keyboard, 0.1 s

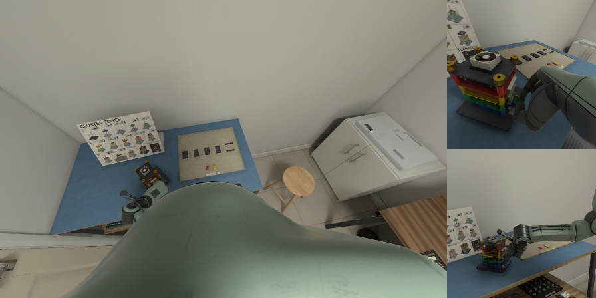R -395 885 280, -32 89 33, 72 0 70, 3, tips 23 40 129, 24 71 131, 8 54 75, -13 52 67. Base. Camera 941, 0 85 53, 100 0 0

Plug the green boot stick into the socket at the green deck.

> a2 w2 x3
